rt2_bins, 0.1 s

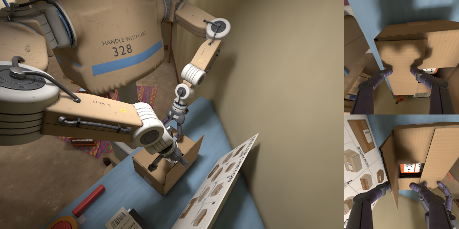R 416 -126 212, 6 44 -90, -99 13 0, 40, tips 0 -32 146, 0 25 146. L 303 -30 147, -3 -37 -93, 100 -9 0, 39, tips 0 28 146, 0 -28 147. Base. Camera 561 -409 741, -39 60 -70, 80 60 7

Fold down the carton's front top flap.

0 120 128 123 129 128 130 170 128 126 128 128 133 129 128 128 128 128 128 128 176 128 128 128 128 128 128 128 128 128
